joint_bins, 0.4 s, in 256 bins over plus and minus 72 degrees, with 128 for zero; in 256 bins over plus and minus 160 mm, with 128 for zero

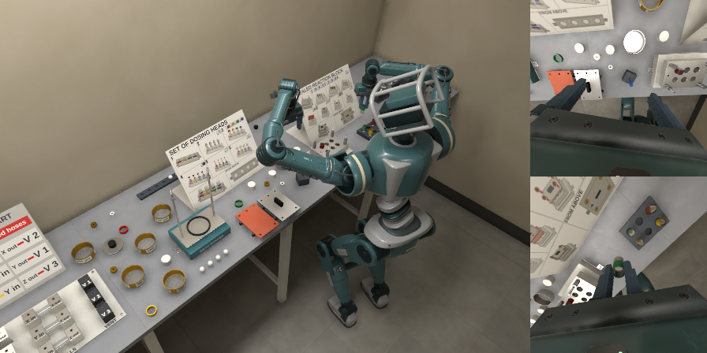R joints 120 43 -107 99 112 -91 75, 459 -199 1023, 1 0 -100, -39 -92 0, 20. L joints 145 60 -117 108 -59 103 -135, 373 295 1110, 0 -1 -100, 0 -100 1, 110. Torso joints 330. Base. Camera -699 965 2094, 62 -33 -71, -47 -88 0

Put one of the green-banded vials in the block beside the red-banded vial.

124 109 138 127 131 128 91 34 128 128 128 128 128 128 128 255 127 128 128 128
